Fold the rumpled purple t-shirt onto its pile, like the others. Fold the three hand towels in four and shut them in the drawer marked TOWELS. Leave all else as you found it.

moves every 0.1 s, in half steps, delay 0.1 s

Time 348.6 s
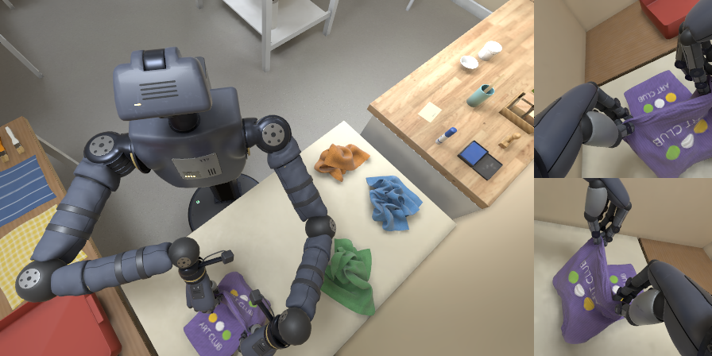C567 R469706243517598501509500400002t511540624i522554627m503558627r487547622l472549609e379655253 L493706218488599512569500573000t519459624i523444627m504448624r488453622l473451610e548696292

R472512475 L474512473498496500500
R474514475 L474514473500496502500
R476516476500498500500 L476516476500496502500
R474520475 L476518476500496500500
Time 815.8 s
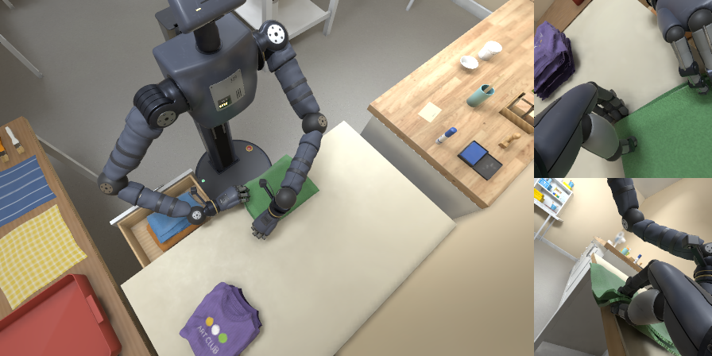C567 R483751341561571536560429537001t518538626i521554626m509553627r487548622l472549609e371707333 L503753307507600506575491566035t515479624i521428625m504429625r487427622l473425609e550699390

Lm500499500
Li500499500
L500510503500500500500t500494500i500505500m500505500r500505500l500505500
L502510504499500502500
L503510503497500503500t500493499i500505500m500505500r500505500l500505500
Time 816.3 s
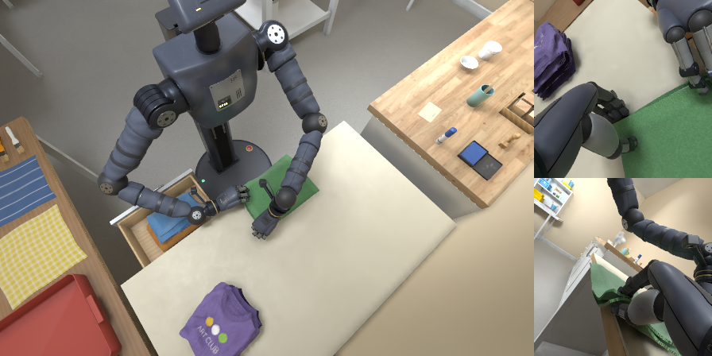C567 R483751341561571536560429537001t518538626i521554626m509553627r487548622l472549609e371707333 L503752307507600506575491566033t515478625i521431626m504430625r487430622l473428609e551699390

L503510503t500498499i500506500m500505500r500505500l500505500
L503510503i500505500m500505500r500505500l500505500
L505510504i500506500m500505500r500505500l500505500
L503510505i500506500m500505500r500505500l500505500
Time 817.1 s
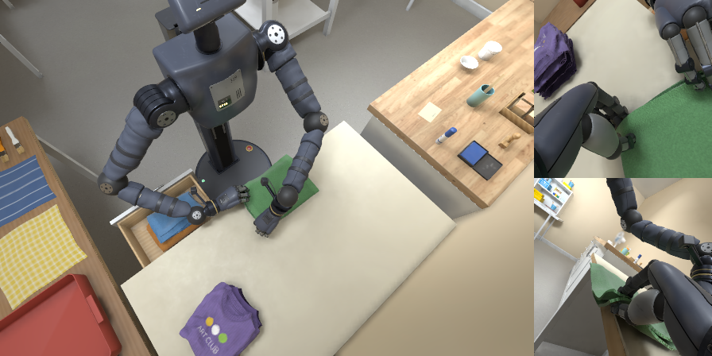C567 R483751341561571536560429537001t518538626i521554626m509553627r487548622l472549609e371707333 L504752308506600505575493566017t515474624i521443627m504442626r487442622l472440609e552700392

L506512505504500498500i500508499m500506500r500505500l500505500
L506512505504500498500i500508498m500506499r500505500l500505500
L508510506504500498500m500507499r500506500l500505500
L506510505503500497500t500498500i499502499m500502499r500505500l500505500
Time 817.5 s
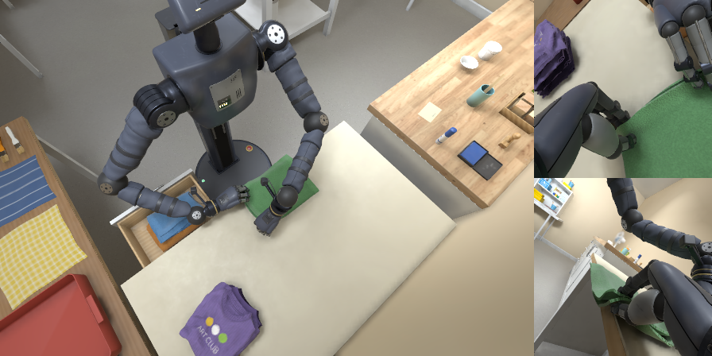C567 R483751341561571536560429537001t518538626i521554626m509553627r487548622l472549609e371707333 L505753308508599506575490566011t515475624i522450626m504448626r487449622l472447609e552699391

Lt501484497i498508497m501504498
Lt502470491i498515493m501507496
Lt504461484i498519490m501510495
hold
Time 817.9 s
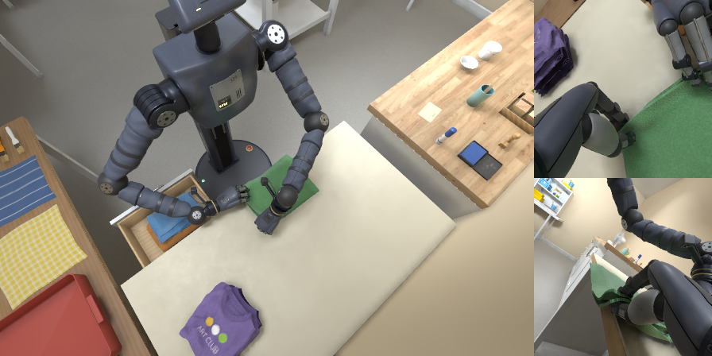C567 R483751341561571536560429537001t518538626i521554626m509553627r487548622l472549609e371707333 L506753309509599507574488566004t515471624i520453624m504451625r487453622l472451609e552699391

Lt504463484m501510495
Lm502511495
Lt504463483
Lt504462483
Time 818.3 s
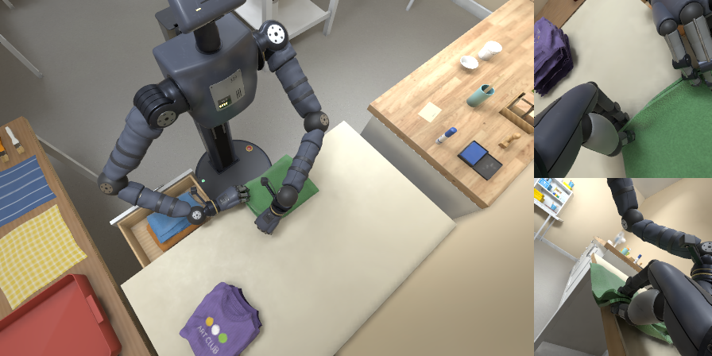C567 R483751341561571536560429537001t518538626i521554626m509553627r487548622l472549609e371707333 L506753309509599507574488566002t516470624i521453625m503452625r487453622l472451609e552699391

hold
hold
R502492501499500504500 L502498504500500503500
R503482503496498507500 L505486507499500504500
R507472504494498511500t502537481i498479490m496487493 L511472506495500506500m502511494
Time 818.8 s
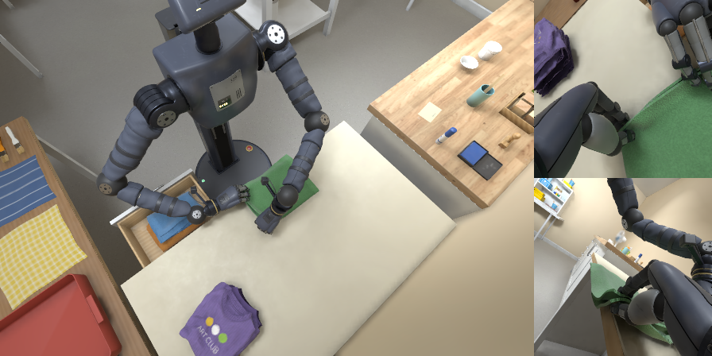C567 R483750341559572536562431537001t518538626i521554626m509553627r487548622l472549609e371706332 L506752309508599507575489566002t516469624i521453625m503452625r487453622l472451609e553699392

R512466510491498514500t500530487i498483493m496489495 L514462509494500508500
R517464514490498515500t499521492i499488495m498492496 L518460515494502508500
R520466517492498516500t500521492i500487495 L524464518495502506500
R526470519492498516500 L527470520496500507500
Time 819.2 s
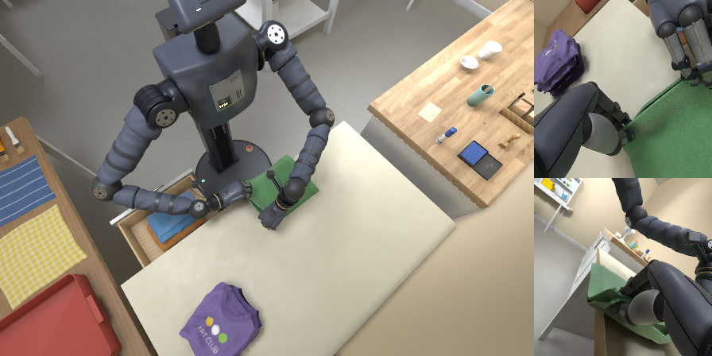C567 R486744343551580532568440543000t517538625i520555626m504551626r488547622l472549609e371700325 L509744311503600503575496566002t516469624i521452625m502452625r487453622l472451609e558698396

R529472521490500515500 L529474521496498507500
R531476526491500514500 L531478523495500506500
R532480527491500514500 L532480524495500506500
R534484528490500515500 L534484525495500506500
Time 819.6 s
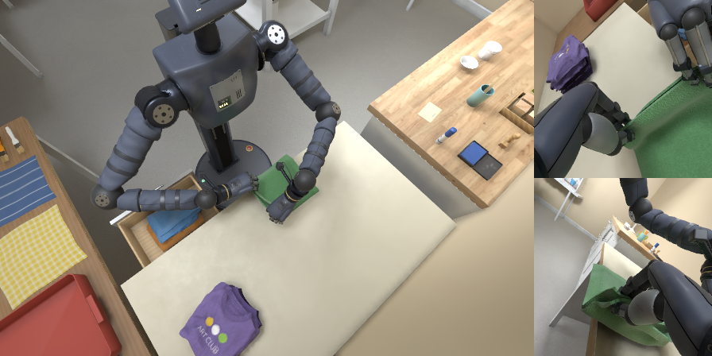C567 R492739348541587526574451547000t517538625i520555626m504551626r488547622l472549609e377695317 L515739316498600499575502566002t516469624i521452625m502452625r487453622l472451609e564698402

R534486528492500516500 L535486527495500506500
R535488529492500516500 L535488527495500506500t504463483
R535490529489500517500 L535488527495500506500
R537492528489502517500 L535490527495500506500
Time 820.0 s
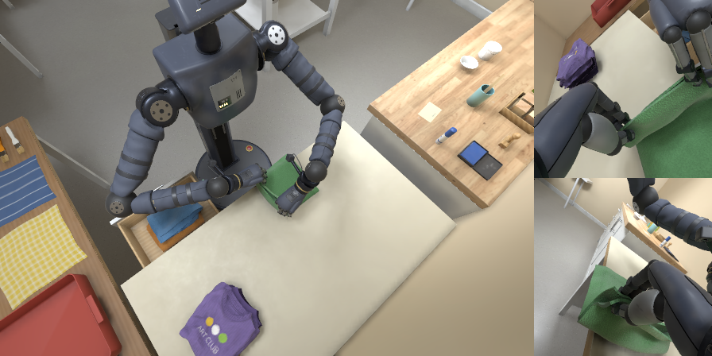C567 R499736354530593520578464550000t517537626i520555626m504551626r488547622l472549609e388698311 L523736321494600495575508566001t516468624i521452625m502452626r487453622l472451609e569699411

R537492528489502517500t500524491i500486495m501492497 L537494528495500506500
R535496529490500518500t500522492i500487495m500493497 L537498528495500506500
R537498531490500518500e582538508 L537500528495500506500e518498541
R537502531489500517500e581554528 L535504527495500506500
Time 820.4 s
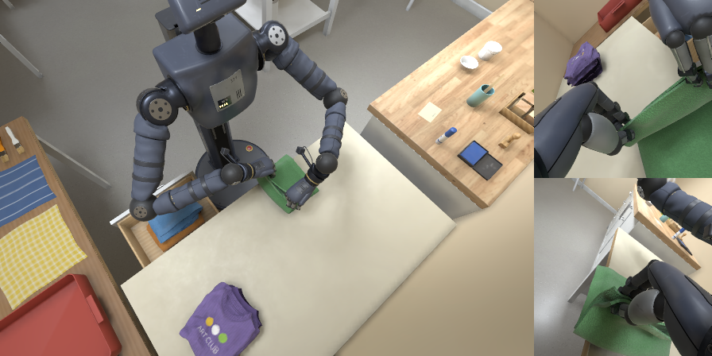C567 R506735360518598512582478552000t518537626i522554626m504551626r488548622l472549609e404705310 L530734327489599491574514565001t516468624i521452625m502452626r487453622l472451609e573699420

R535504529489500517500t500527490i498486495m501492496e580566548 L535506527495500506500
R537508528490500515500t501530487i498484493m502491495e581566559 L535508527495500506500
R535510529490500515500t501534485i498482492m502490495e580554561 L534510525495500506500
R535512529489500517500t502537482i498480491m502489494e579542558 L534512525495500506500
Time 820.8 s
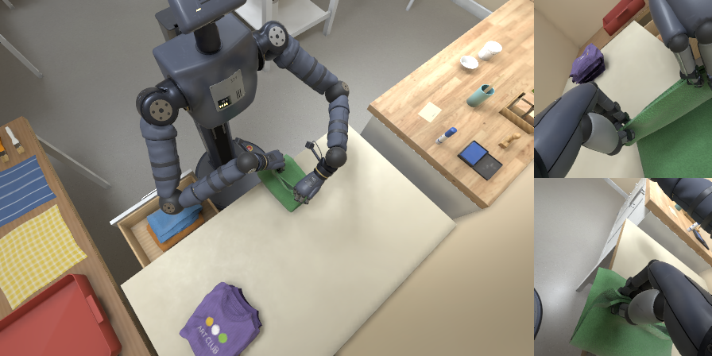C567 R514736366506600505584492553000t517537626i521553626m504550626r488548622l472549609e422718319 L538736333484598487574521565001t516468624i521452625m502452626r487453622l472451609e576700429

R535512529489500517500t502540479i497478490m501488493e577530554 L534514525495500506500
R534516528489500517500t502541478e571520549 L532518524495500506500
R532520527489500517500e562512544 L531520523495500506500
R531524526489500517500e556506539 L531524523495500506500
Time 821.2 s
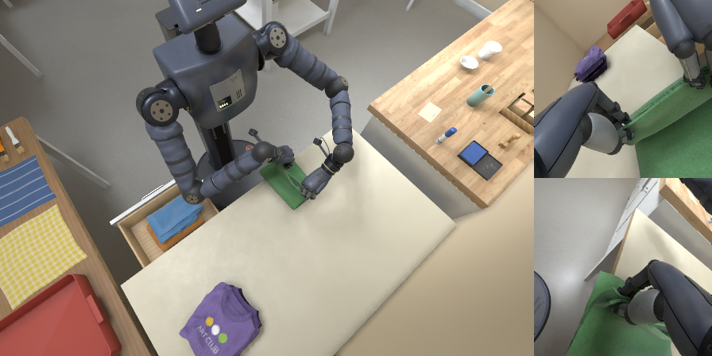C567 R521739372493600497584507553000t519537626i523553626m507551626r488548622l472549609e438725331 L544739338480596483572527564000t516466624i521452625m502453625r487453622l472451609e577701437

R529526524490500515500e552502535 L527526520495500506500
R526526522491500514500e542500527 L524528518495500506500
R522524518492500509500e533498522 L520524514496500505500
R515520513495500506500 L515520510497500503500
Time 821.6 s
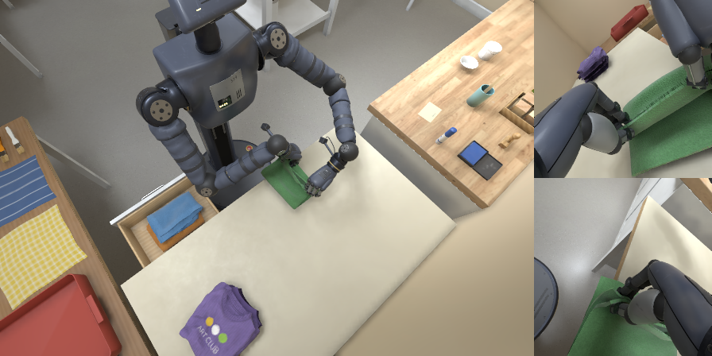C567 R527745376482598490583520552000t519537626i523553626m507550626r488548622l472549609e449725338 L550744342475595479571533562000t516466624i521451625m502453625r487453622l472451609e576704443

R509514510496500505500 L509514508
R505508504 L505508504
L501504498500500500500
hold
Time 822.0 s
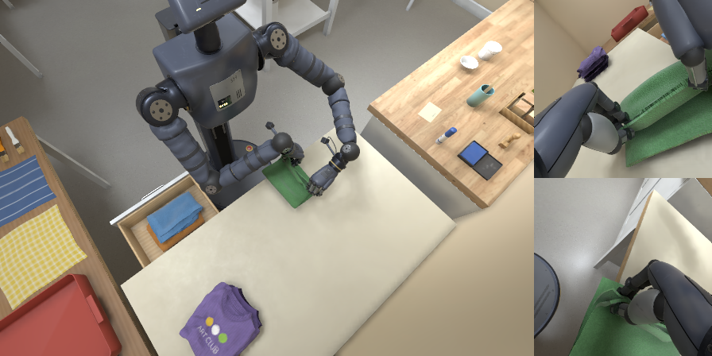C567 R529747378480597487582524552000t519537626i523553626m507550626r488548622l472549609e453725341 L552747344474594478571534562000t516466624i521451625m502453625r487453622l472451609e575705445

Rt500535484i497482492m497490495 L500500500
R499500502
L500500500
Rt502529488i501485494m501492496
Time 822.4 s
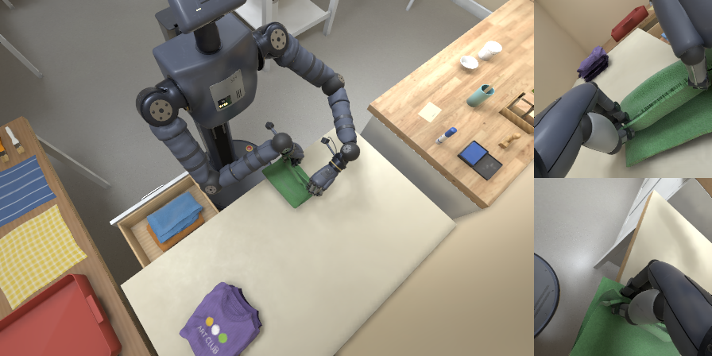C567 R529747378480597487582524552000t516537626i518553626m503549626r488548622l472549609e453725341 L552747344474594478571534562000t516466624i521451625m502453625r487453622l472451609e575705444

Rt501523491i502487495m502494497
Rt501521493i502489496m502496498r500501500l500502500 Lt503468486i498518491m503508495r500498500l500498500
Rt499506497i502502499m501508500r500508500l498510501 Lt501485495i500498500m501496499r500492500l498491502
Rt498487499i501518501m500524502r499527502l498521501 Lt499508500i500481501m500482500r499473502l499476501
Rt498479499i500520500m501525500r499528501l501527500 Lt498519501i500475500m500474500r499474500l500474500
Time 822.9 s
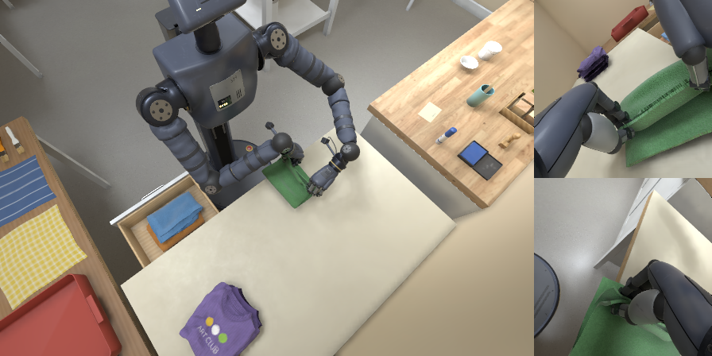C567 R529747378480597487582524552002t517537626i521555626m503552626r487550622l472552610e453725341 L552747344474594478571534562000t517465624i521450626m504450626r487450622l472448610e575705444

Rt499478499i500517499m501518499r501516499 Lt498523501i499477499m501477499r501482499
Rt500489499i500510498r501508498l502509499 Lt499513501i500485499r501492498l502492499
Rl501504499 Lt500504500i500495500m500496500l501496499
Ri500502500 Lr500498500
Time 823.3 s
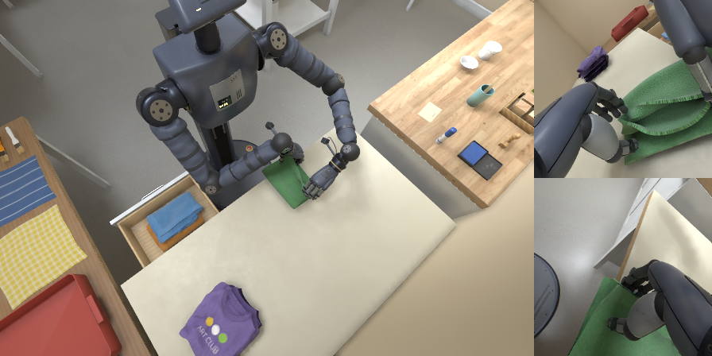C567 R529747378480597487582524552045t515516624i521575625m504577626r488575622l472578610e453725341 L552747343474594478571534562046t515484624i521423625m504423625r487424622l472422610e575705444

Rl500501500
hold
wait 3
R503500503 L503500503
R505500504 L506500505
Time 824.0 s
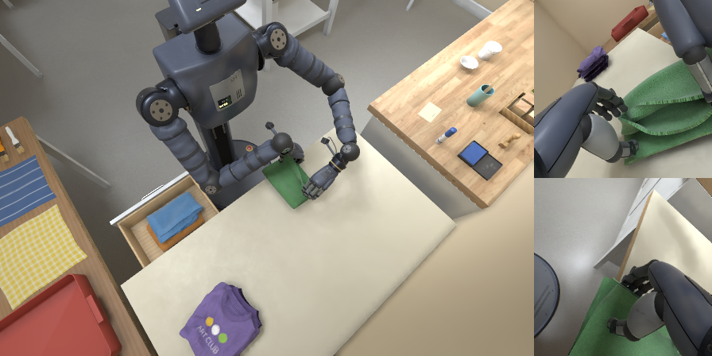C567 R529747378480597487582524552047t515516624i521577625m504577626r488578622l473580609e453725341 L552747343474594478571534562047t515484624i521422626m504423626r487422622l472420609e575705444

R506500505 L508500506
R508500506 L508500506
R508500506 L509500508
R508498506 L509498508
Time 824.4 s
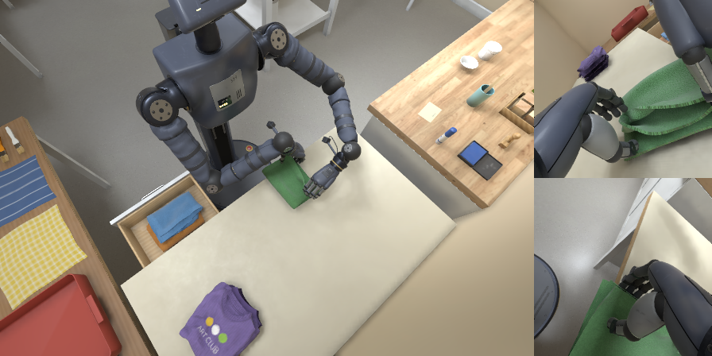C567 R530747379480597487582524552047t515516624i521577625m504577626r488578622l473580609e454725342 L553747345474594478571534562047t515484624i521422626m504423626r487422622l472420609e575705445

R508498506 L509498508
R508498506 L508498506
R505498504 L506498505
R503498503
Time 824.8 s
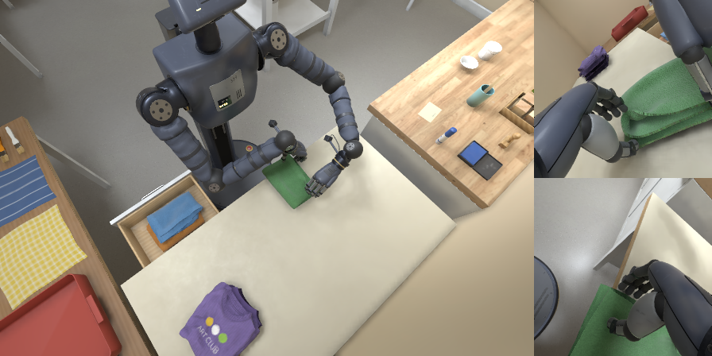C567 R532747380480597487582524552047t515516624i521577625m504577626r488578622l473580609e456724343 L555747346474594478571534562047t515484624i521422626m504423626r487422622l472420609e575704447

hold
hold
hold
hold
R502488501503500497500e501504506 L507506511503500497500
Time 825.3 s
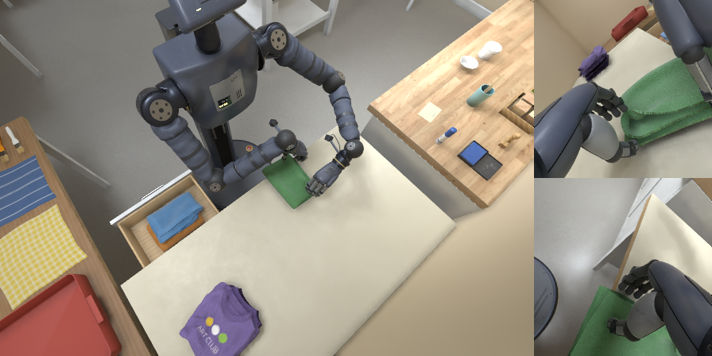C567 R532747380480597487582524552047t515516624i521577625m504577626r488578622l473580609e456724343 L555747347474594478571534562047t515484624i521422626m504423626r487422622l472420609e575704447

R503476503506500492500e498504506 L515512520504500493500
R502464501509500486500 L522510526504500493500
R500458497511500481500 L528506529505500494500
R495458491515502476500 L530502527
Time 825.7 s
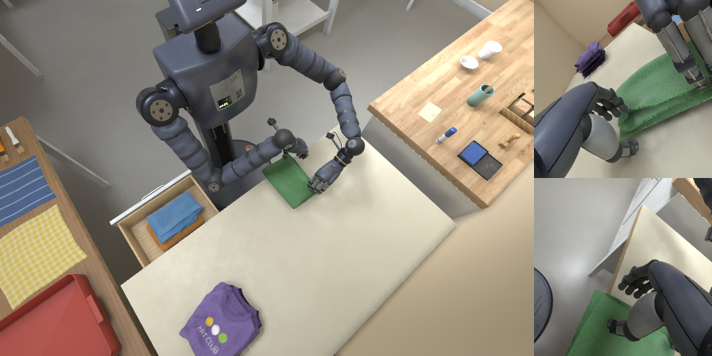C567 R533740381489599493584512553047t515516624i521577625m504577626r488578622l473580609e454725343 L560749352479596481572529563047t515484624i521422626m504423626r487422622l472420609e577702451

R490462487516502474500 L528500523
R487466484516502474500 L523500519
R486468483516502474500 L522498518499498502500
R484468479516504474500 L520494517497496503500
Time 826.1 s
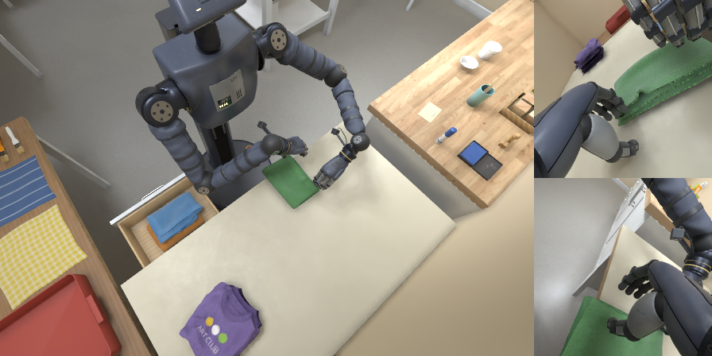C567 R531732378509599506585489552047t515516624i521577625m504577626r488578622l473580609e444729341 L566748356479596481572529564047t515484624i521422626m504423626r487422622l472420609e577701454

R481468476513504475500 L518490515497494503500
R479468472513504475500 L514484514496494505500
R474468468513504475500 L514480514493494505500
R471472466516504474500e433514512 L513476513495494503500
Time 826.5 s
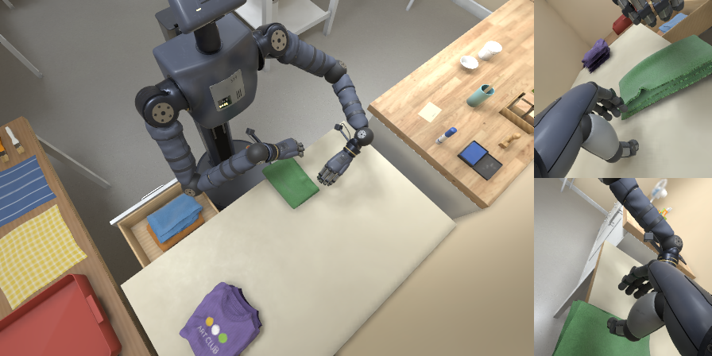C567 R528726373526596514583471547047t515516624i521577625m504577626r488578622l473580609e434731341 L569746359477595478568532565047t515484624i521422626m504423626r487422622l472420609e577700457

R471476463516504474500e435518529 L514474514496494505500
R469482462515504476500e430512528 L513472516496494505500
R468488460513506475500e427504520 L514472517495492506500
R466492459509514479500e425502518 L517468520492486506500
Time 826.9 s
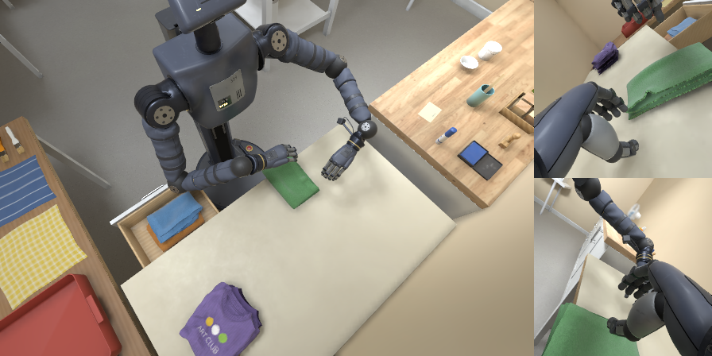C567 R522720365544587523577450540047t515516624i521577625m504577626r488578622l473580609e420734345 L572740362475593473564537567047t515484624i521422626m504423626r487422622l472420609e578698463

R465496458506522484500 L521466522492478506500
R464496459503524487500 L522464524492476506500e498470556
R464498459503522490500 L521464525489478507500
R465500458503522490500 L521462522489478507500
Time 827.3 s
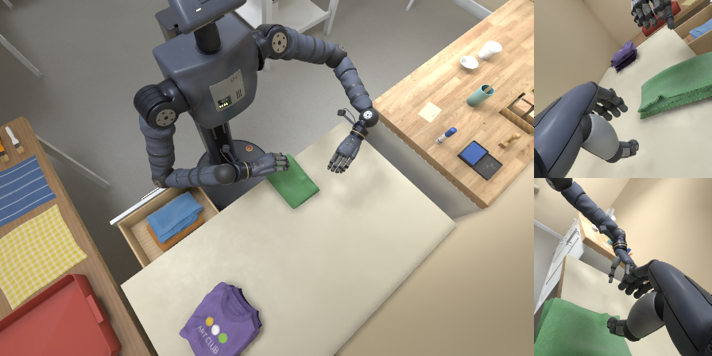C567 R515719356558579519575439526047t515516624i521577625m504577626r488578622l473580609e404734350 L576732367475590463551544574047t515484624i521422626m504423626r487422622l472420609e577694472

R465500458503522490500 L521462522491478505500
R465500461503518490500 L519466521493482505500
R471500466502516491500 L517470520493484505500
R478502474501512493500 L514476514495488503500
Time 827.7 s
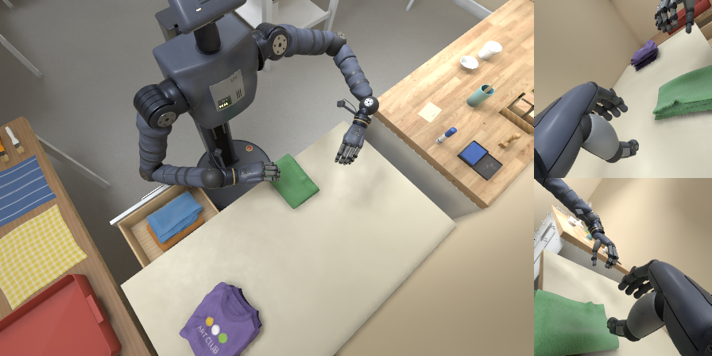C567 R508719347566574512573433514047t515516624i521577625m504577626r488578622l473580609e391732356 L580724371478586454538551577047t515484624i521422626m504423626r487422622l472420609e576687482

R484500482501510496500 L509482510496492502500
R492500488 L503490505499496502500
Re494496495
hold
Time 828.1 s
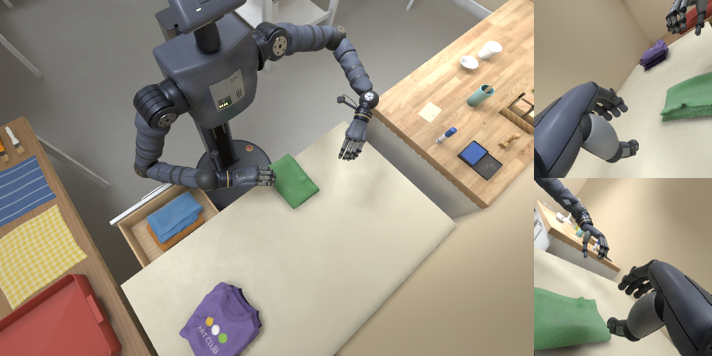C567 R505718343569572508572431509047t515516624i521577625m504577626r488578622l473580609e386730359 L582721373479585451533553578047t515484624i521422626m504423626r487422622l472420609e575684487

hold
B499500500
L500500500 B490500500
B475500500
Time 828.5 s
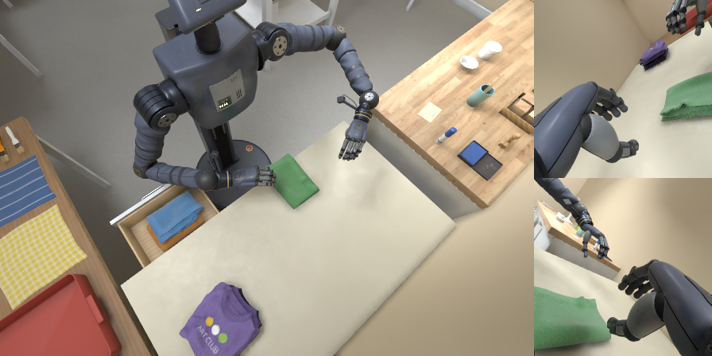C567 R505719344568572509572431509047t515516624i521577625m504577626r488578622l473580609e386730358 L582721373479585451533553578047t515484624i521422626m504423626r487422622l472420609e575684487

B461500500
B453500500
B454500500
B463500499
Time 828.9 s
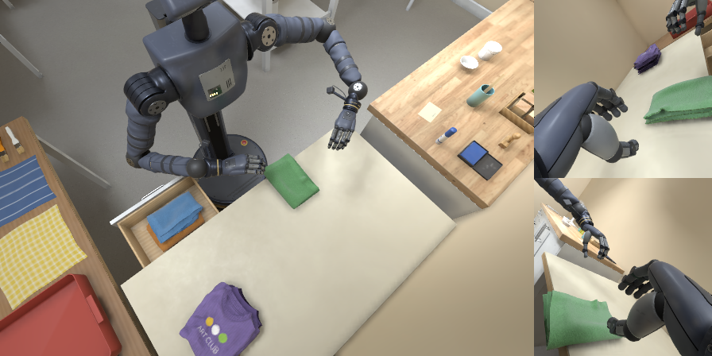C567 R494718357569572508572431509047t515516624i521577625m504577626r488578622l473580609e376730370 L571721387479585451533553578047t515484624i521422626m504423626r487422622l472420609e566684498

B479500499
hold
hold
hold
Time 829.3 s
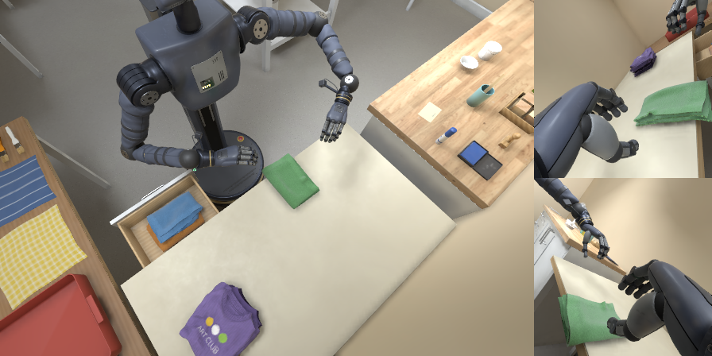C567 R489718363569572508572431509047t515516624i521577625m504577626r488578622l473580609e369730378 L566721392479585451533553578047t515484624i521422626m504423626r487422622l472420609e559684506

hold
hold
hold
hold
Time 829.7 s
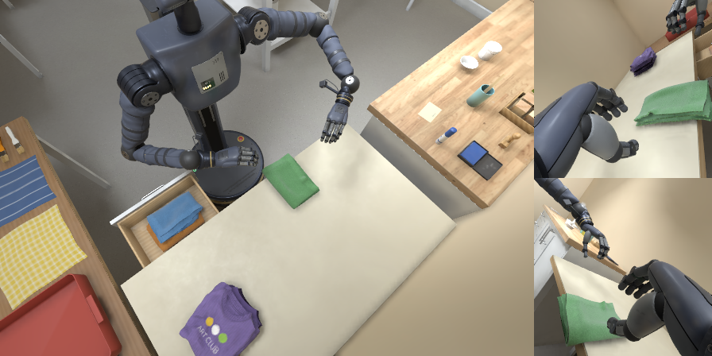C567 R489718363569572508572431509047t515516624i521577625m504577626r488578622l473580609e370730378 L566721392479585451533553578047t515484624i521422626m504423626r487422622l472420609e559684506

hold
hold
hold
hold
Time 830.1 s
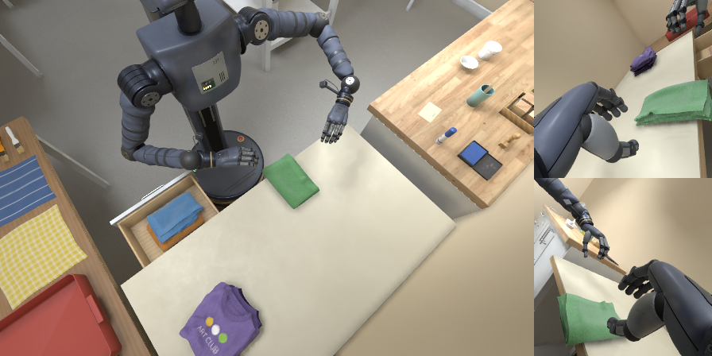C567 R489719363568572508572431509047t515516624i521577625m504577626r488578622l473580609e370730378 L566721392479585451533553578047t515484624i521422626m504423626r487422622l472420609e559684506

R506498502501500496500
R515496510500500490500e505502504
R523492516501500483500e506504502
R532488518502502478500e509506505
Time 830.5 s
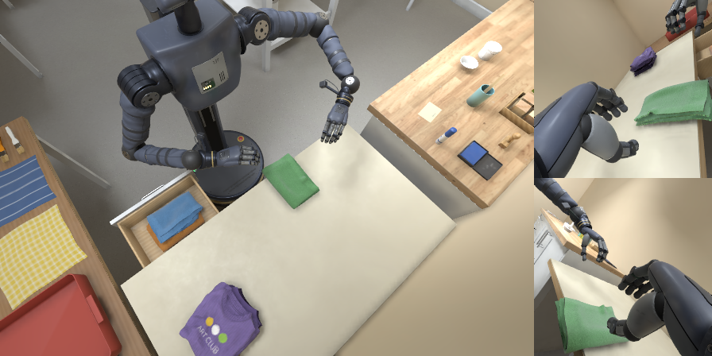C567 R491718364572569509568427509047t515516624i521577625m504577626r488578622l473580609e370730378 L566721392479585451533553578047t515484624i521422626m504423626r487422622l472420609e559684506

R539488522503504474500e515508507
R542490524506508471500e515508510
R543492523506514471500e517510511
R542500522507520472500e518510512
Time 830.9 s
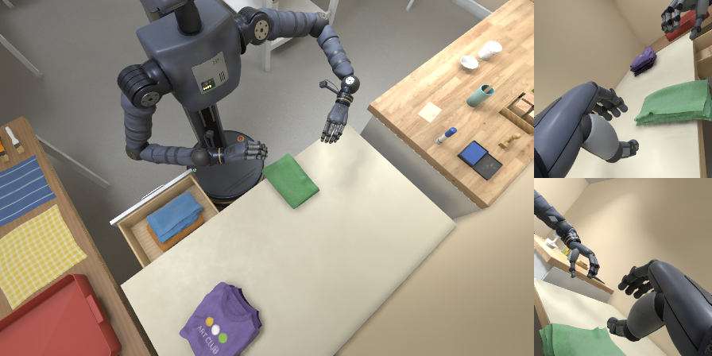C567 R500715369584553507553415504047t515516624i521577625m504577626r488578622l473580609e373732380 L566721392479585451533553578047t515484624i521422626m504423626r487422622l472420609e559684506

R540510520508524478500e520510514
R537522518510528485500e521510512
R533534517509532492500e521508512
R526548519507534501500e520508514
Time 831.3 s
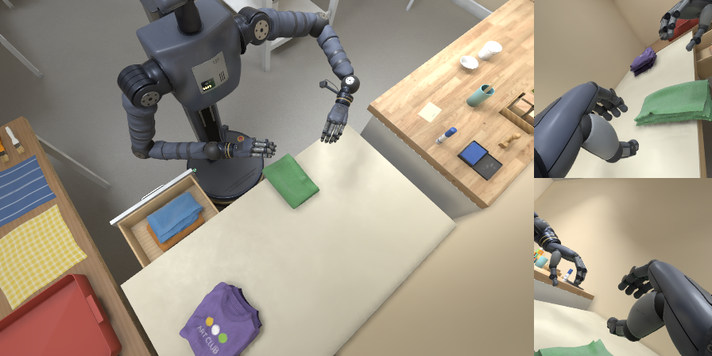C567 R509718372591540493539409489047t515516624i521577625m504577626r488578622l473580609e377734383 L566721392479585451533553578047t515484624i521422626m504423626r487422622l472420609e559684506

R516560521507534511500e520508514
R508568525504532517500e517508514
R503570528503528521500e517508514
R497568529502524525500e517506511
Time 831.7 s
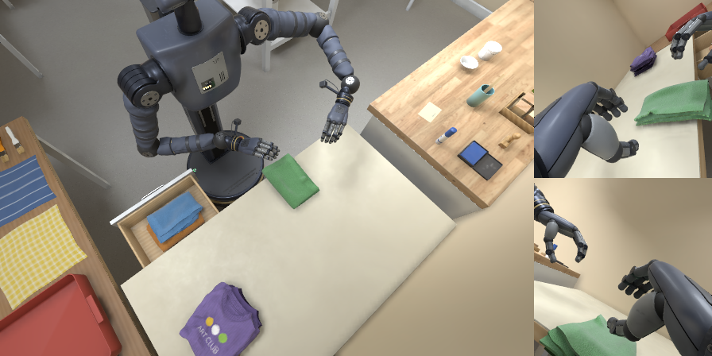C567 R512731377583548473543413476047t515516624i521577625m504577626r488578622l473580609e381736385 L566721392479585451533553578047t515484624i521422626m504423626r487422622l472420609e559684506

R491562529500518526500e514504509
R488552527499514523500e509502508
R489538520499510517500e508502506
R493524512500506513500e505502504
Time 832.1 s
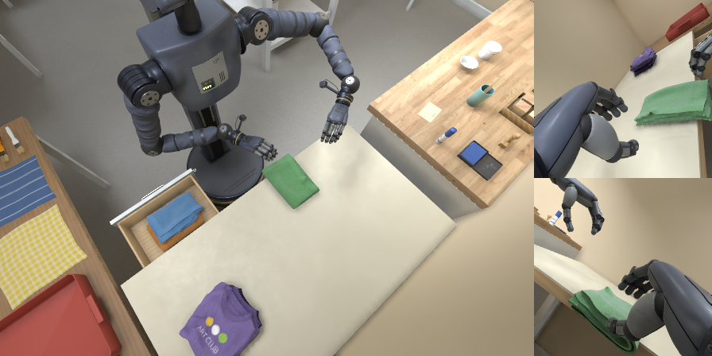C567 R510744382570562463553421469047t515516624i521577625m504577626r488578622l473580609e384737387 L566721392479585451533553578047t515484624i521422626m504423626r487422622l472420609e559684506

R495512506e503502503
R499504502
hold
hold
hold
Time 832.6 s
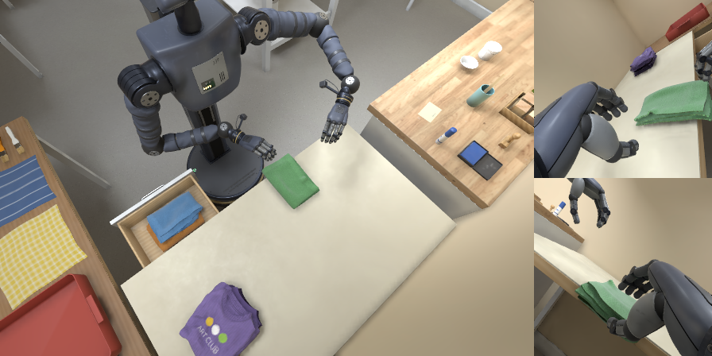C567 R509747383567564462556423468047t515516624i521577625m504577626r488578622l473580609e385737388 L566721392479585451533553578047t515484624i521422626m504423626r487422622l472420609e559684506

R507506498498502499500t500492500i500508500m500509500r500508500l500509500
R514512496t500488500i500512500m500512500r500512500l500510500
R519518492500504497500
R523522491500506497500t500495500l500503499
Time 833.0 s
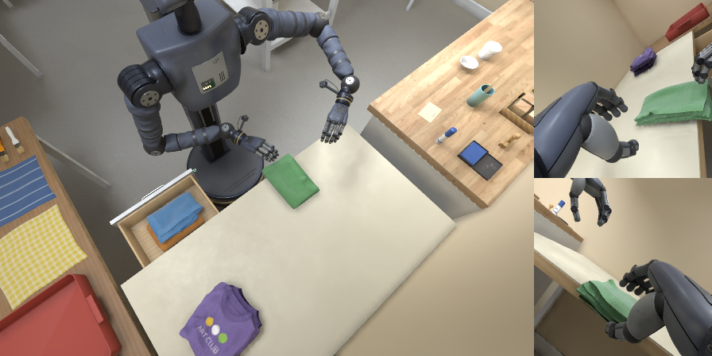C567 R511749383567564461555423468065t515507624i521587626m504587626r488588622l472589609e386737388 L566721392479585451533553578047t515484624i521422626m504423626r487422622l472420609e559684506

R526524490497506497500l500503499
R526522490497504497500
R519518492
R512512495501502498500
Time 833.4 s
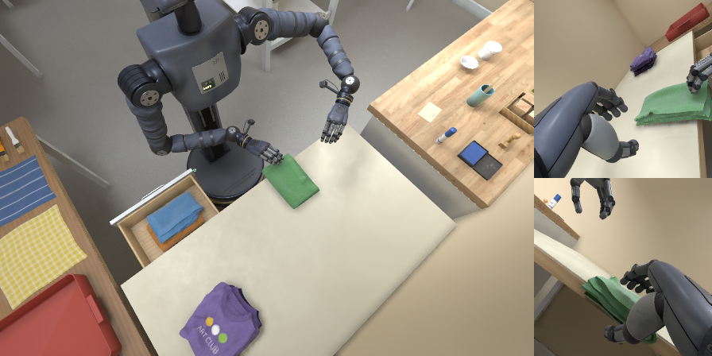C567 R516754381566562458552421467070t515504624i521589625m504589625r488590622l473591608e392739389 L566721392479585451533553578047t515484624i521422626m504423626r487422622l472420609e559684506

hold
R500502500
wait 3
R501500498
R505498497
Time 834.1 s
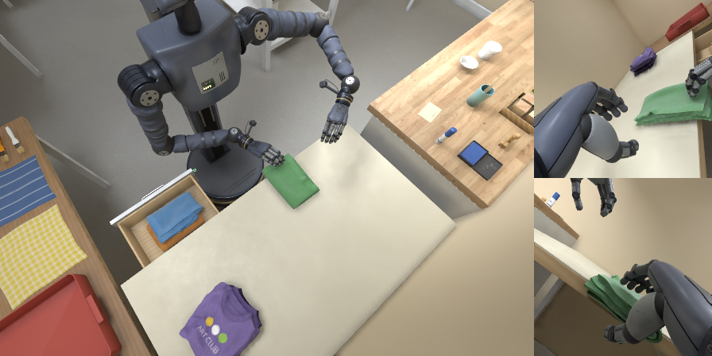C567 R517755380566562457551421466070t515504624i521589625m504589625r488590622l473592608e394739389 L566721392479585451533553578047t515484624i521422626m504423626r487422622l472420609e559684506

R509498495
R512498495
R511498493
R508498494
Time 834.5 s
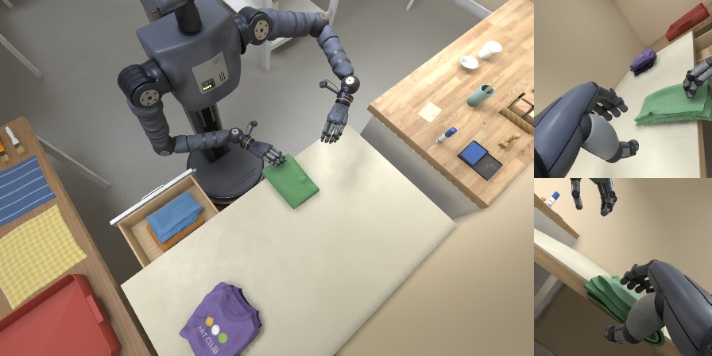C567 R519755379566562457552421466070t515504624i521589625m504589625r488590622l473592608e396739389 L566721392479585451533553578047t515484624i521422626m504423626r487422622l472420609e559684506

R508500494499500502500
R509500492
R509500492
R508500494
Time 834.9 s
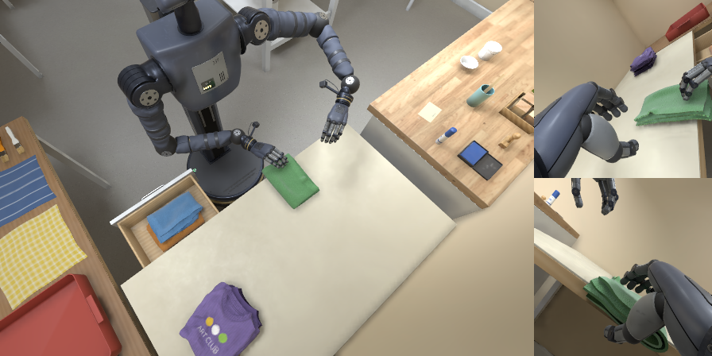C567 R521754378566562457552421467070t515504624i521589625m504589625r488590622l473592608e398739388 L566721392479585451533553578047t515484624i521422626m504423626r487422622l472420609e559684506

R508498494
R508498491
R508500491
R508500491
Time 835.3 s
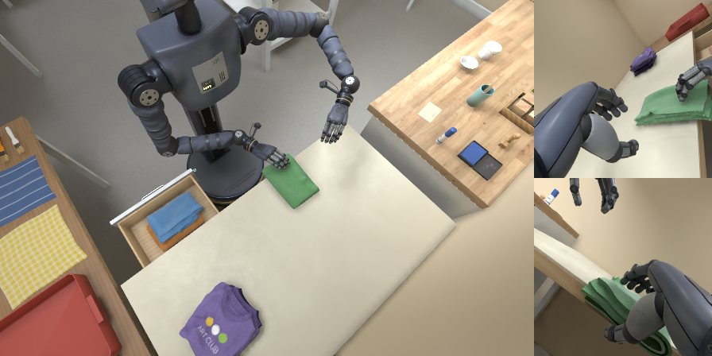C567 R523754376566562457552421467070t515504624i521589625m504589625r488590622l473592608e399739388 L566721392479585451533553578047t515484624i521422626m504423626r487422622l472420609e559684506

R508500491
R506500492
R506500492
R508500491
